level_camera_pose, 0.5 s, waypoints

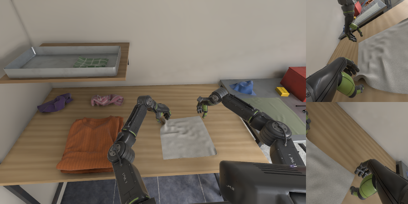R 323 731 751, 0 99 -15, -23 14 96, 39, tips 15 20 124, 21 74 125, 4 74 125, -12 75 121, -28 76 109. L 75 734 698, 7 100 4, -85 8 -52, 39, tips 15 -20 124, 21 -74 125, 4 -74 125, -13 -74 122, -27 -76 109. Base. Camera 777, 1 65 76, 100 -1 0
R581683438500599485477514596039t500500500i500500500m500500500r500500500l500500500 L519683425507600504415508448039t500500500i500500500m500500500r500500500l500500500 B500500500

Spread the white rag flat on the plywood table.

R581671420499600496480504598049t500494500i500505500m500505500r500505500l500506500 L517672412503600506456506410049t500507500i500494500m500494500r500494500l500495500
